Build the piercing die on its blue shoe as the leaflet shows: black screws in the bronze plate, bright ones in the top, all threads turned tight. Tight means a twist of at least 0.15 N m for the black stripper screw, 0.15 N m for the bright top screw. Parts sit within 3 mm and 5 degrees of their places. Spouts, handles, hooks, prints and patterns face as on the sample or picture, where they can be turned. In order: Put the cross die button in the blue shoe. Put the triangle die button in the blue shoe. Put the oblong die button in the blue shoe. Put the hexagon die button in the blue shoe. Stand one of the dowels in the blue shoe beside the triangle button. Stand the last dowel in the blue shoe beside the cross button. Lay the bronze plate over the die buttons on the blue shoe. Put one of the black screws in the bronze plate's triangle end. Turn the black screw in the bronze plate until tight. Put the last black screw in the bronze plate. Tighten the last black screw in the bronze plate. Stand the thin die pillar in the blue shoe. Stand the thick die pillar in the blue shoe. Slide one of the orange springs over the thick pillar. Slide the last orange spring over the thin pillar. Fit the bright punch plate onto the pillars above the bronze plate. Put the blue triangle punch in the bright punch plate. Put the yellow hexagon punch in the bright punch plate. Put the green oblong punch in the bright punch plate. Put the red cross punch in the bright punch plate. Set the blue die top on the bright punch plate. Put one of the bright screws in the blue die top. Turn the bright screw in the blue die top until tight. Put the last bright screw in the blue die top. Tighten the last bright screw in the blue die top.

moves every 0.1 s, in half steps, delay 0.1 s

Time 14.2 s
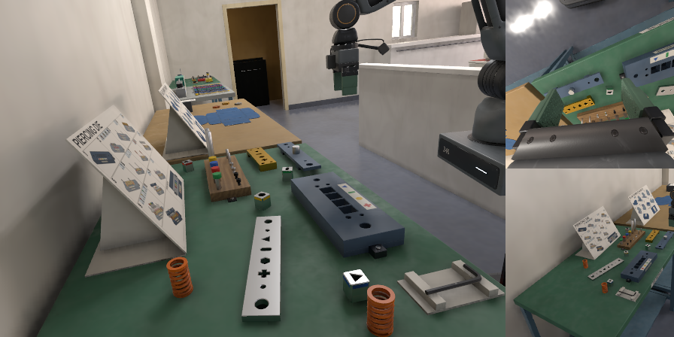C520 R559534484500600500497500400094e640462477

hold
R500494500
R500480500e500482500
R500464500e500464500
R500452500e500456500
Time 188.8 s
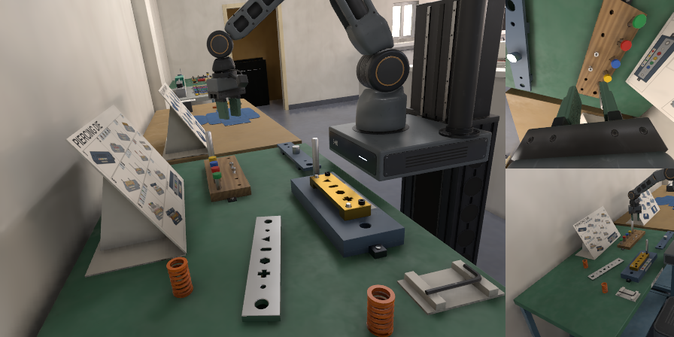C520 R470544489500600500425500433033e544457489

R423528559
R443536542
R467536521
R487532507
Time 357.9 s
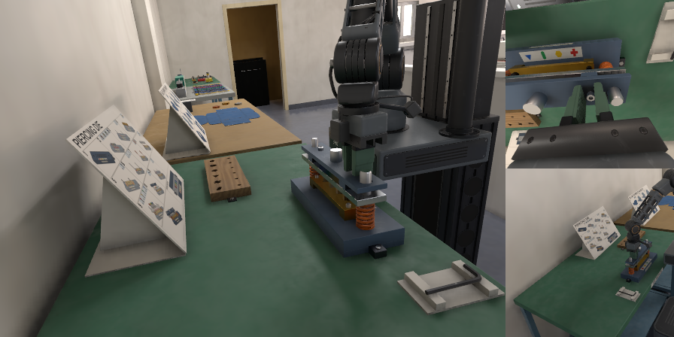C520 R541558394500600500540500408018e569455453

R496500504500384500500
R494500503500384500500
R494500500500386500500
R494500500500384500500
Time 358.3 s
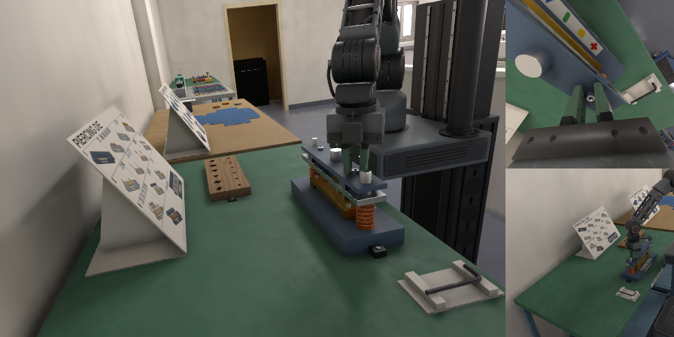C520 R541558394500600500595500470018e569455453

R494500500500384500500
R494500500500386500500
R494500497500386500500
R496500496500386500500
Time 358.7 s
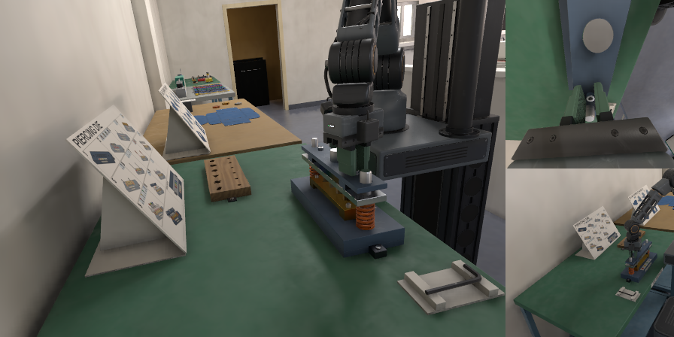C520 R539558394500600500585500553018e568455453

R497500494500384500500
R499500493500384500500
R500500494500384500500
R501500496500386500500
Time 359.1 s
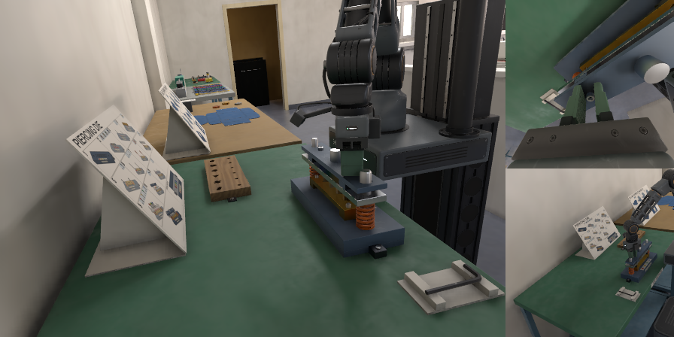C520 R539558393500600500516500599018e568456452

R501498496500386500500
R503498494500392500500
R501500496500432500500
hold
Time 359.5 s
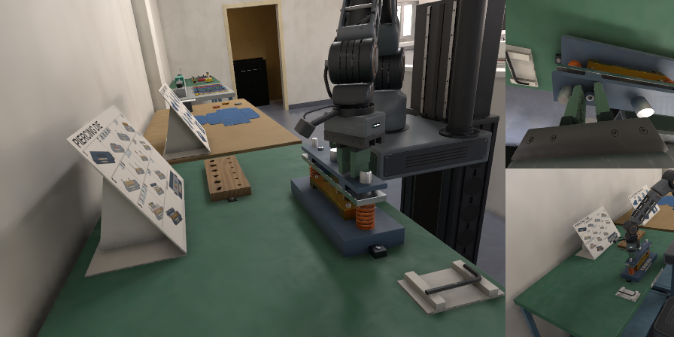C520 R539558392500600501437499578018e568456451

hold
hold
R500500500500500500483
hold
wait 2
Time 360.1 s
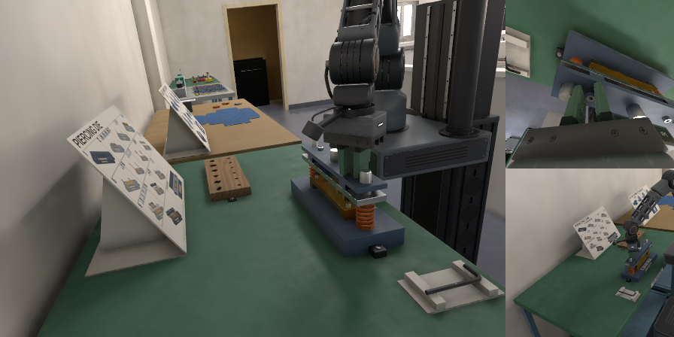C520 R539558392500600501429499571018e568456451

hold
hold
R499500501499526501500
R499500504499572501500
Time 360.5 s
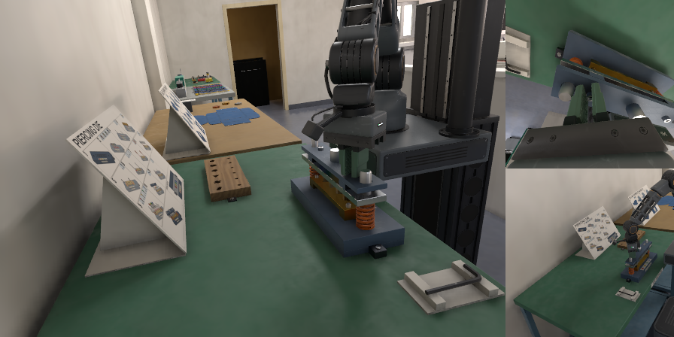C520 R539558392500600501431499572011e568456451

R497500506500604500500
R499500507500612500500
R500500506500614500500
R501500507500614500500
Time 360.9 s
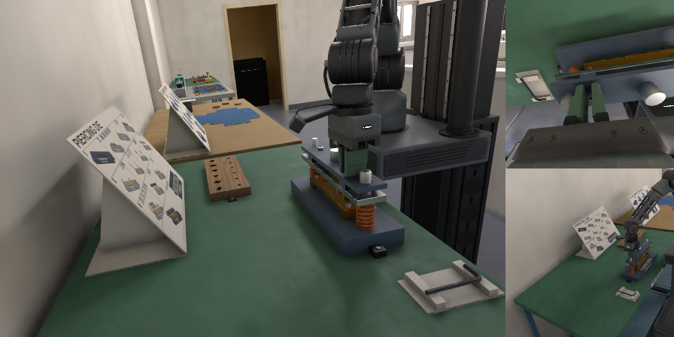C520 R539558393499600500488500599011e568456452

R503500506500614500500
R503500506500614500500
R504500504500616500500
R506500503500616500500
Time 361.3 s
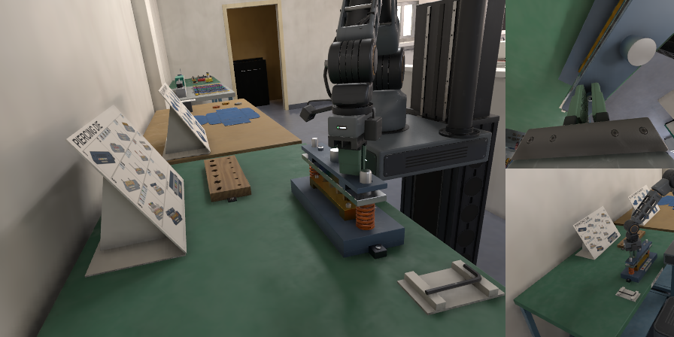C520 R539558394499600501567500574011e568455453

R506500503500614500500
R506500500499614501500
R506500500499616501500
R506500497499614499500
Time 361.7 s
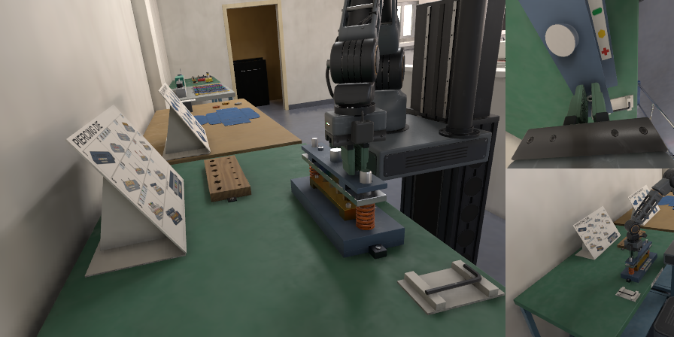C520 R540558395499600501600501497011e569455453

R506500497499614499500
R504500496500616500500
R503500494500616500500
R501500496499616501500
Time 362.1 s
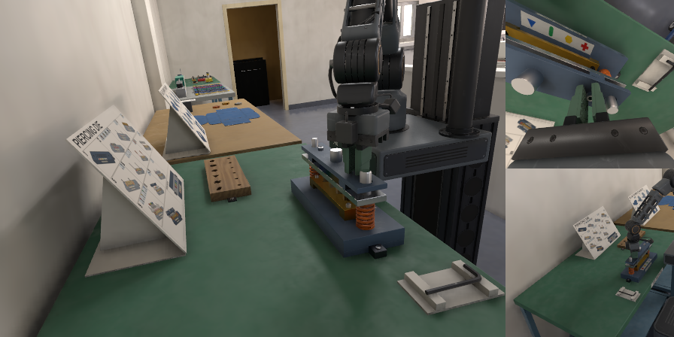C520 R541558394500600501555501416011e569455453

R500500494499616501500
R500500494500614500500
R499500496500588500510
R499500499500544500507
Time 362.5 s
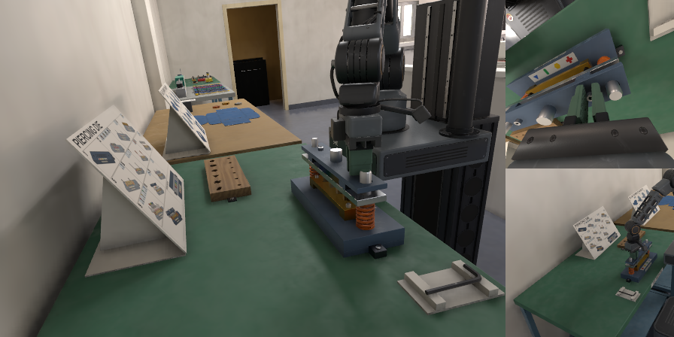C520 R542558393500600501475501403011e569455452

hold
hold
hold
hold
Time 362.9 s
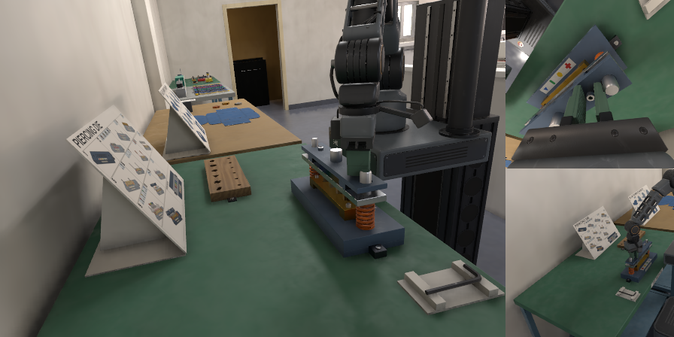C520 R541558393500600501464501407018e569455452

R501500501500474500500
R501500504500428500500
R500500506500396500500
R499500507500386500500
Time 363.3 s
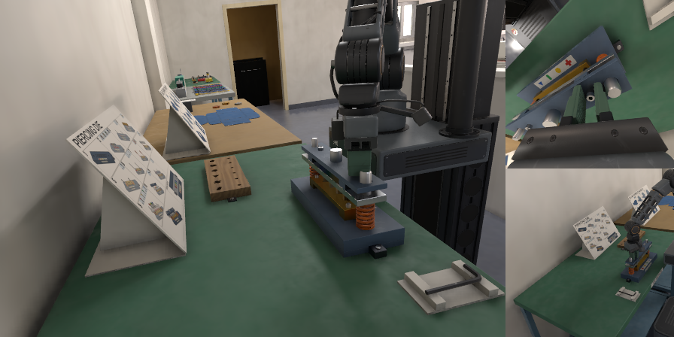C520 R542558393500600501488501401018e569455452

R497500506500386500500
R497500506500386500500
R496500504500384500500
R494500503500386500500
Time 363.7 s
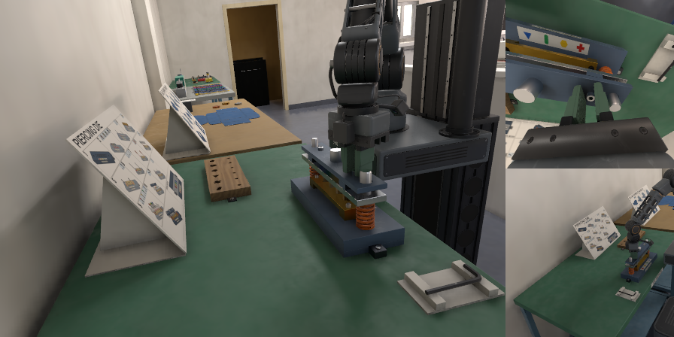C520 R541558394499600500567501426018e569455453

R494498500500384500500
R494498500500386500500
R494500500500386500500
R494500500501386501500
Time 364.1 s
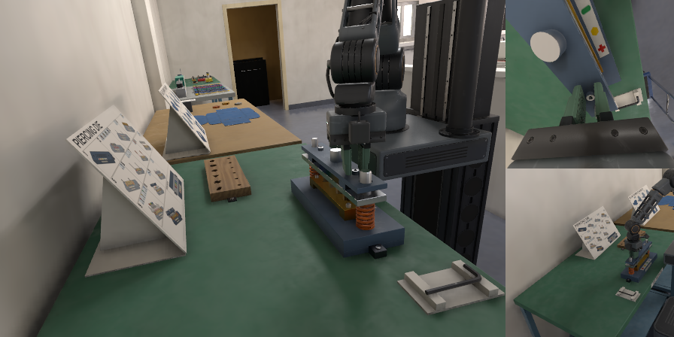C520 R540558394500600500600500502018e569455453

R496500499501384501500
R497500497500386500500
R496500496501386499500
R496500496500384500500
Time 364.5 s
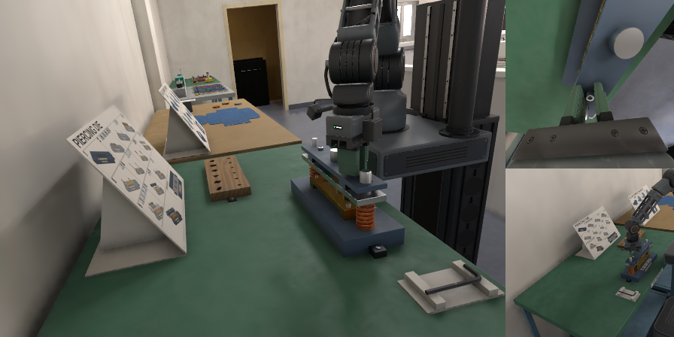C520 R539558394499600500564500577018e568455453

R497500494500384500500
R500500494500384500500
R503500494500386500500
R503500494500386500500
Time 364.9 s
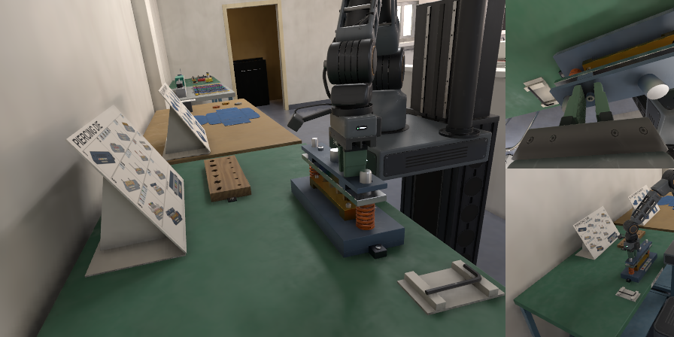C520 R538558393500600500483500599018e568456452

R503500497500412500500
R501500499500456500500
hold
hold
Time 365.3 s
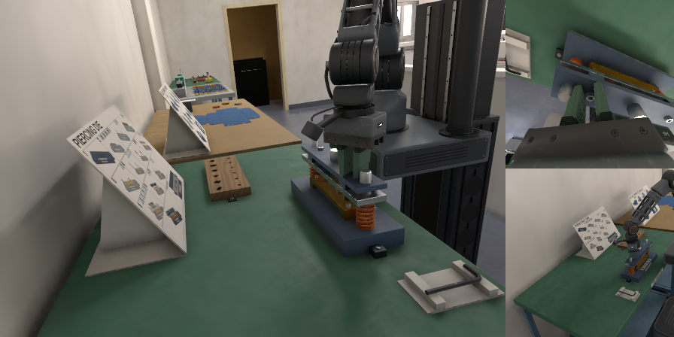C520 R539558392500600500429499571018e568456451

R500500500500500500483
hold
hold
hold
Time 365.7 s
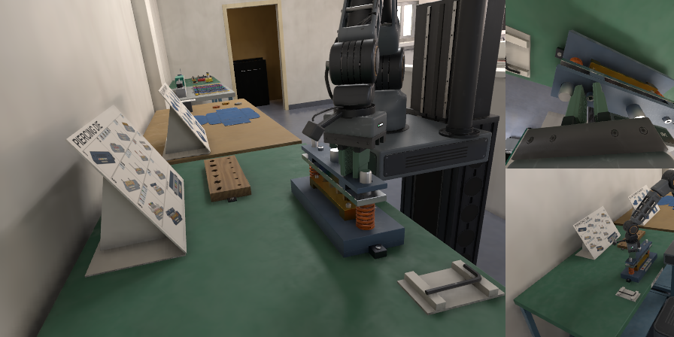C520 R539558392500600500429499570013e568456451

hold
hold
R499500501500508500500
R497500503500548500500
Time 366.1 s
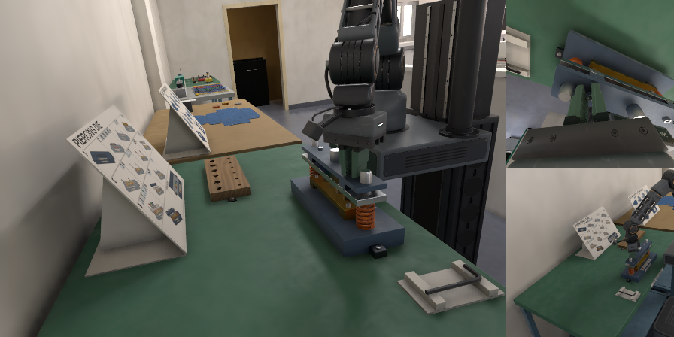C520 R539558392500600500429499571011e568456451

R496500504500592500500
R497500506500612500500
R499500507500614500500
R500500506500614500500
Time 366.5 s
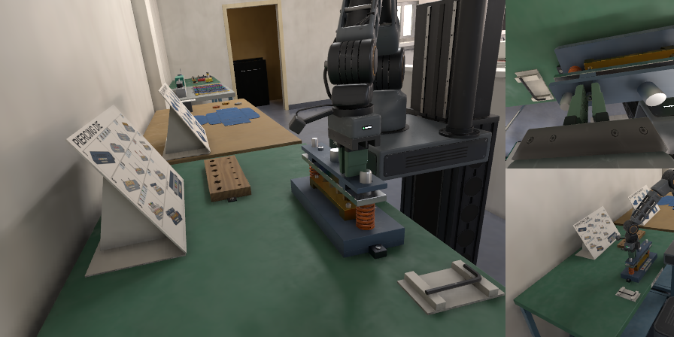C520 R539558393500600500488500599011e568456452

R500500506500614500500
R503500506500614500500
R503500506500614500500
R504500504500614500500
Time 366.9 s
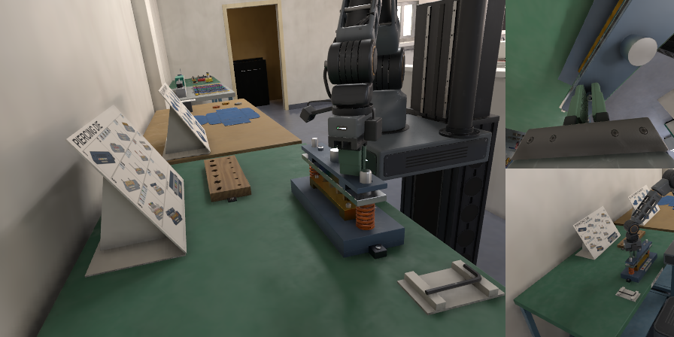C520 R539558394500600500567500574011e568455453

R506500503500616500500
R506500503500614500500
R506500500500616500500
R506500500500616500500
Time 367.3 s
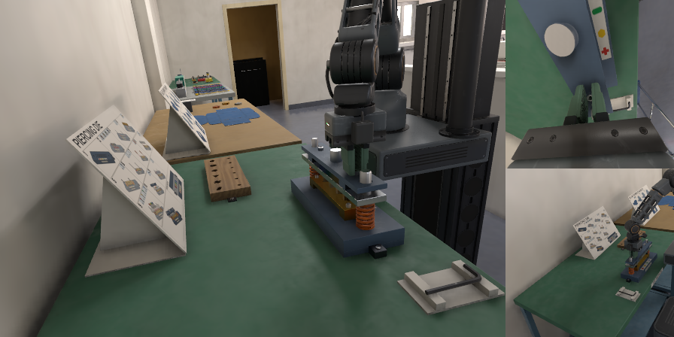C520 R540558394500600500600500497011e569455453

R504500499500614500500
R504500499500614500500
R504500496500612500500
R503500497500598500500
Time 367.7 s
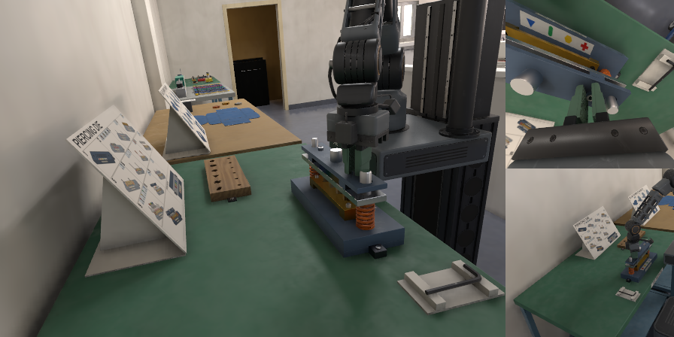C520 R541558394500600500564500423011e569455453

R501500496500582500500
R500500497500564500500
R500500497500552500500
R500500500500496500500
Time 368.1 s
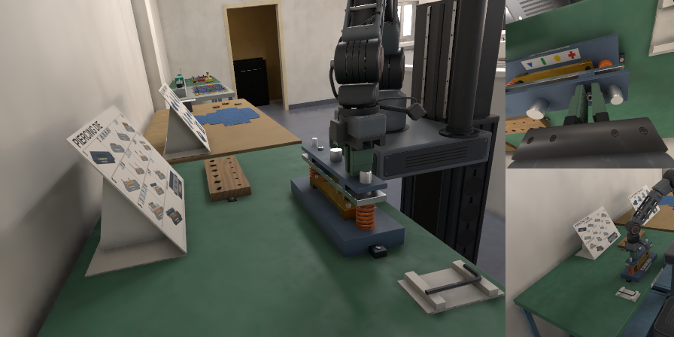C520 R542558393500600501513501401011e569455452

hold
hold
hold
hold
R500500500500498500510
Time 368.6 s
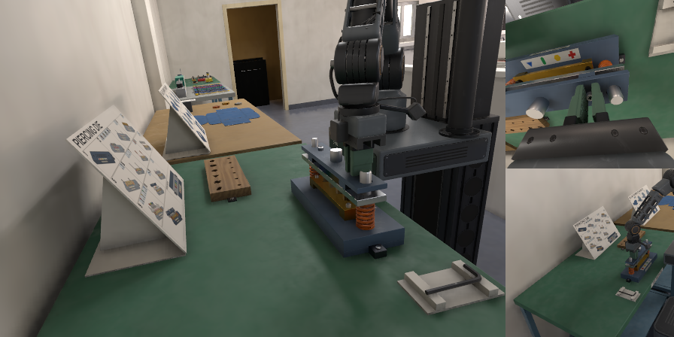C520 R541558393500600501518501402011e569455452

R500500500500498500507
hold
hold
R500500500500498500500
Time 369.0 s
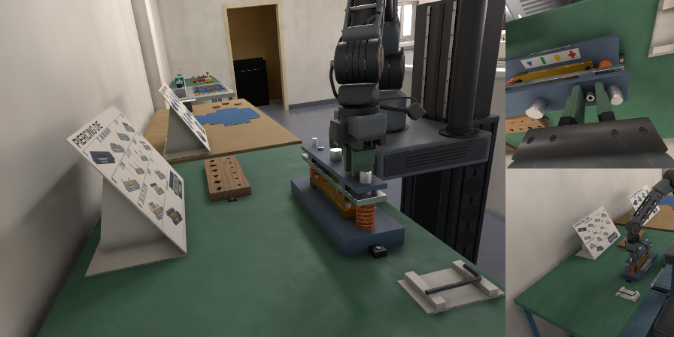C520 R542558393500600501519501402021e569455452

R500500503500470500500
R501502504500436500483
R500502503500444500500
R500502500500476500500
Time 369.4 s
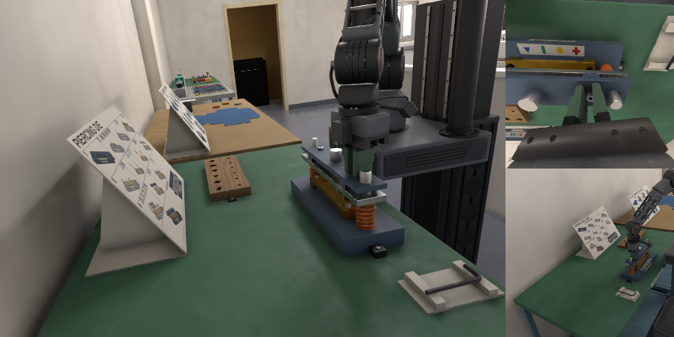C520 R542559394500600500546501411013e569455453

hold
R500502500500502500500
R500502497500540500500
R501502496500588500500
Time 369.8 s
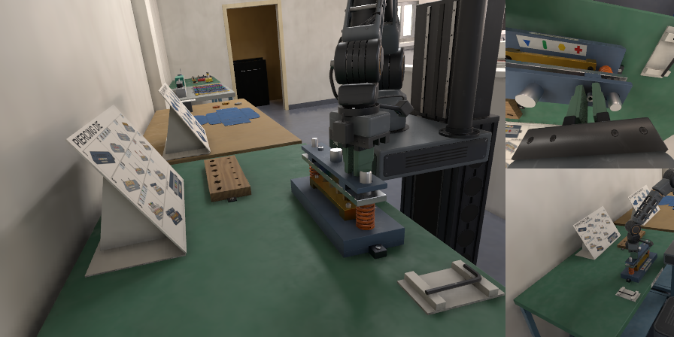C520 R542559394500600500548501412012e569455453

R501502493499614499500
R500502494499618499510
R500502497500582500506
R501502499500536500500
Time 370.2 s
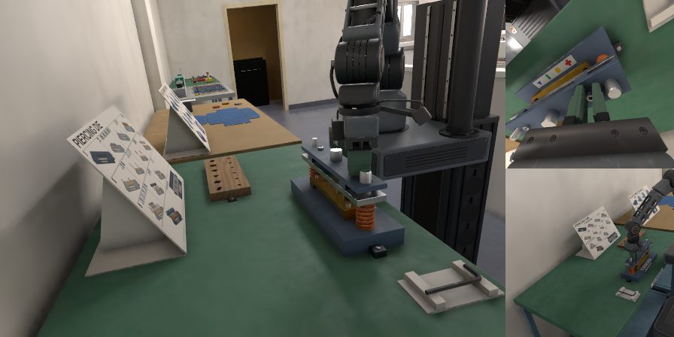C520 R542558393500600500473500404012e569455452

hold
hold
hold
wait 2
R500484500
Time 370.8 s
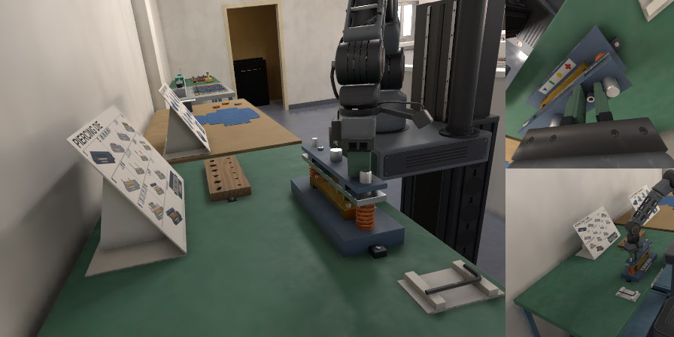C520 R542559392500600500465500406017e569455452

R499466499500500500540
R494444494500500500540
R489426486500500500540
R478414466501500499540
